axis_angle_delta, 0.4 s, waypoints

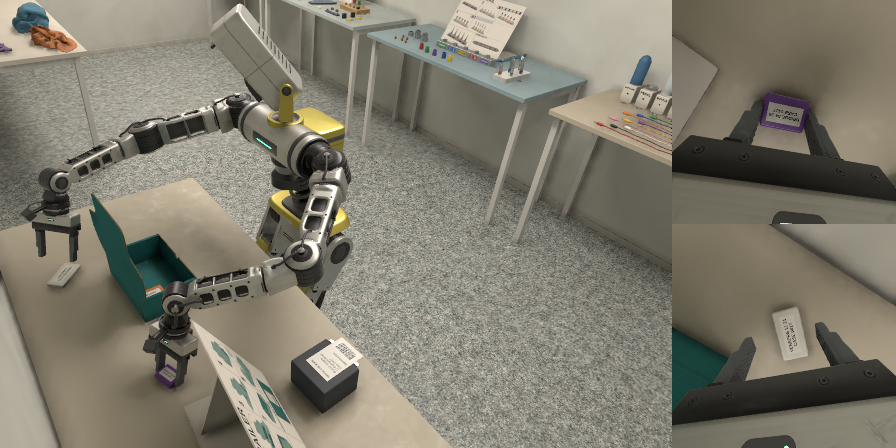R 664 -195 88, 26 23 -94, 66 -75 0, 80. L 580 296 15, 24 8 -97, 28 -96 -1, 55. Base. Camera 829 1091 1030, -55 -59 -58, -76 64 7

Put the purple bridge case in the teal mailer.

right position: 0.0 0.0 0.0
left position: -0.1 -0.1 2.1; gripper: 5.2
base: 0.0 0.0 0.0
